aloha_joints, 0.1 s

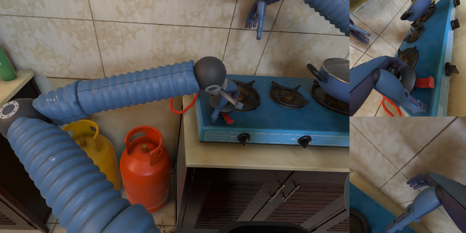R joints 114 25 -73 83 -111 95 -125, 840 -49 1195, 0 0 -100, 100 0 0, 116, tips 15 -27 139, 23 111 142, 6 111 142, -11 111 137. L joints 101 53 -72 136 74 -70 46, 550 88 1009, 11 -9 -99, -75 65 -14, 102, tips 15 17 141, 23 -99 142, 6 -100 142, -10 -100 137. Torso joints 235. Camera 27 284 1457, 73 -4 -68, 0 -100 6
[1.759, 0.923, -1.250, 2.371, 1.289, -1.226, 0.807, 0.88, 0.015, 0.017, 0.141, 0.023, -0.099, 0.142, 0.006, -0.100, 0.142, -0.010, -0.100, 0.137, 1.986, 0.437, -1.272, 1.455, -1.929, 1.655, -2.190, 1.00, 0.015, -0.027, 0.139, 0.023, 0.111, 0.142, 0.006, 0.111, 0.142, -0.011, 0.111, 0.137, 0.235]

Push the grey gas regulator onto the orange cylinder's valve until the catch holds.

[1.756, 0.925, -1.250, 2.374, 1.283, -1.221, 0.808, 0.80, 0.015, 0.013, 0.141, 0.023, -0.094, 0.142, 0.006, -0.095, 0.142, -0.010, -0.095, 0.137, 1.986, 0.437, -1.272, 1.455, -1.929, 1.655, -2.190, 1.00, 0.015, -0.027, 0.139, 0.023, 0.111, 0.142, 0.006, 0.111, 0.142, -0.011, 0.111, 0.137, 0.235]
